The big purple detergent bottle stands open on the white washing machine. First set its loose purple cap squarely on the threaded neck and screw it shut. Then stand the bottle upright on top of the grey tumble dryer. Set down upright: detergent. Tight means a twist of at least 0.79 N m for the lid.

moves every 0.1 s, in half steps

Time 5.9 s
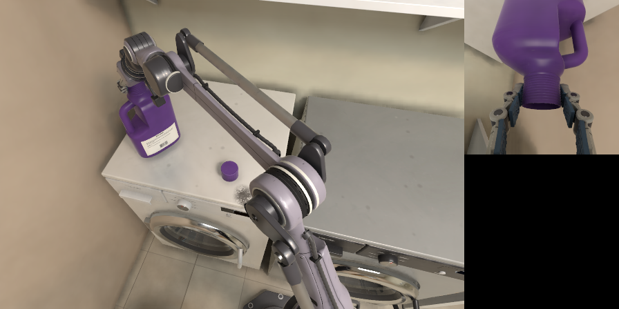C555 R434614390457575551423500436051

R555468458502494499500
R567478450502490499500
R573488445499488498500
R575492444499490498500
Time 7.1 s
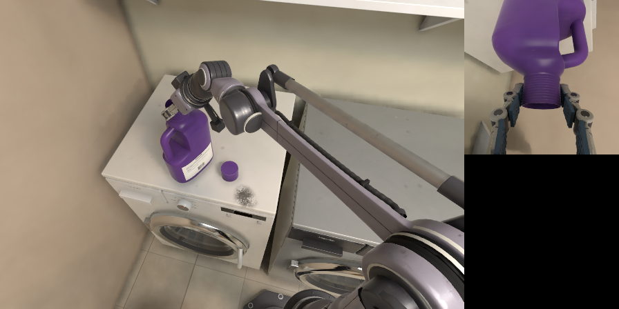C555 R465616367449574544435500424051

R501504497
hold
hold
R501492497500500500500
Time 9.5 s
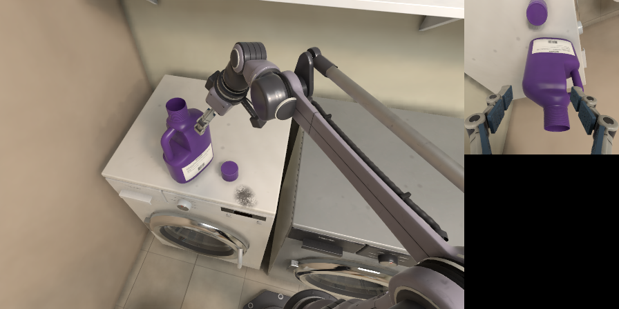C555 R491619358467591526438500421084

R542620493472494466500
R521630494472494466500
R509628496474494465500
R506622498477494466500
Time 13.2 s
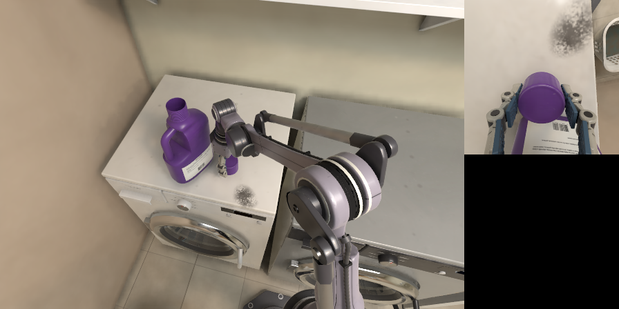C555 R497666358500600500454500411056

R500388500498432501500
R500384500500422500500
R498384501500416500500
R498386501500416500500
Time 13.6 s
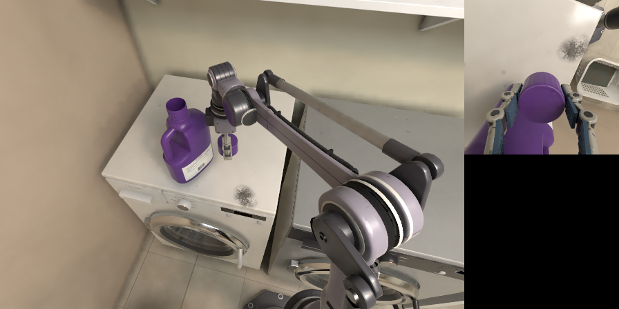C555 R497641358500600500510500401056

R496386501500416500500
R490386502500414500500
R474390499500414500500
R455396500500416500500
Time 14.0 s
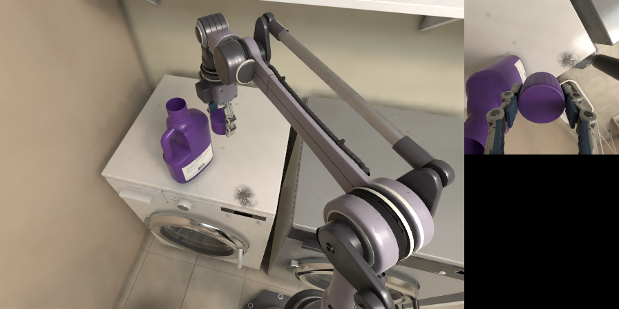C555 R494617357500600500566500425056

R432414500500416500500
R411434501500416500500
R400458501501418502500
R399478499501426502500
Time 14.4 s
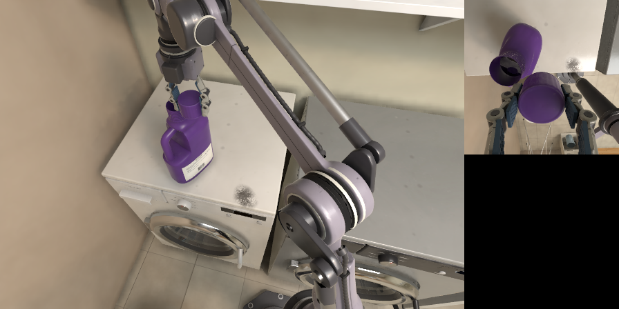C555 R475604357500600501597500476056

R415494500500452500500
R438500500500480500500
R468502499
hold
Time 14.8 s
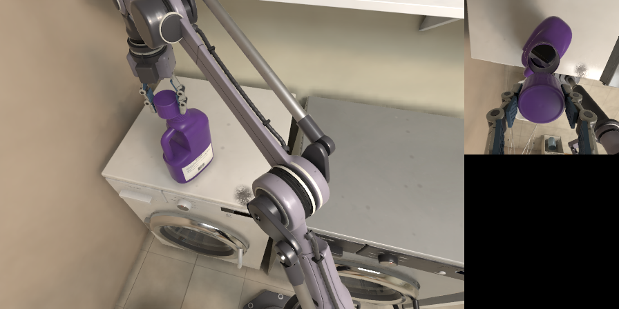C555 R464604356500600501600500491056

R498500501
hold
R501500504
R504500518
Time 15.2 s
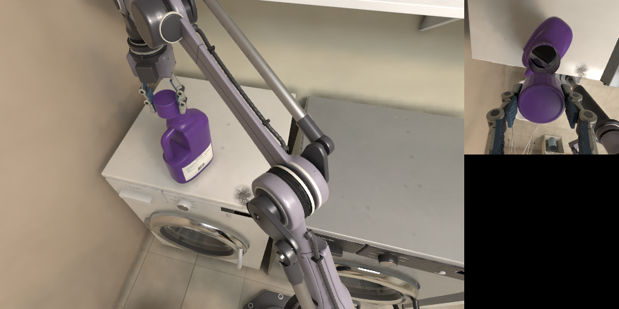C555 R464604357500600501600500491056

R506502534
R507504540
R506504538
R505506530
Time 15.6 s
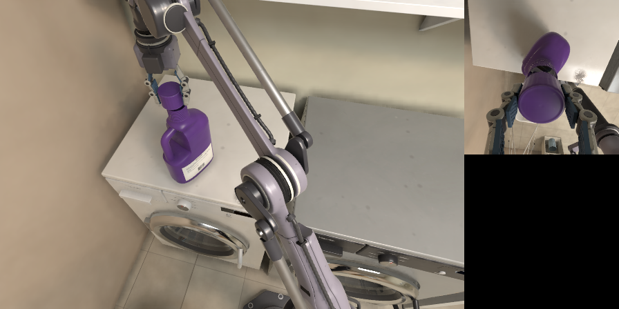C555 R465604365500600501600500491056

R503508518500498500500
R501510508
R501512502
R500512500
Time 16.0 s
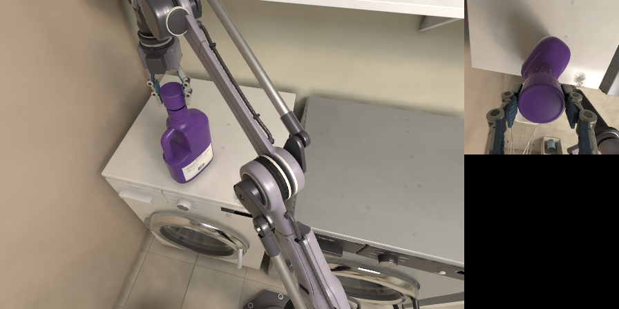C555 R466607367500600501600500492056

R500512500
R500514500
R500516500
hold
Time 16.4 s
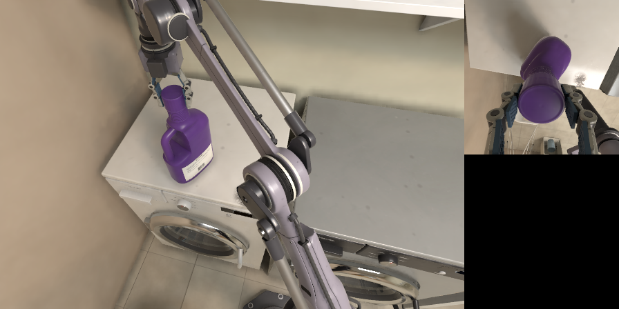C555 R466609366500600500600500492056

hold
hold
R498504501
R500498500
R502496499
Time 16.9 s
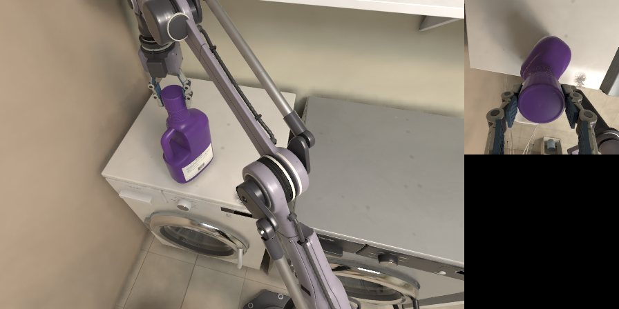C555 R466608367500600500600500492056

R502498499
R502502499
R500506500
R500508500
